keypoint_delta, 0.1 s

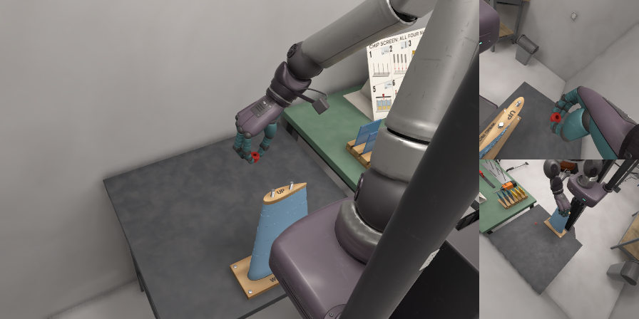R 63 635 653, 0 100 0, -88 0 -48, 14, tips 15 31 124, 24 61 126, 6 60 125, -10 43 56, -22 42 51. Base. Camera 1041, 3 71 71, 100 -4 0

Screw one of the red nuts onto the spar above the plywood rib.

R499500501488500494513500507t501508498i499495499m500497499r500500500l501500500 B497500500
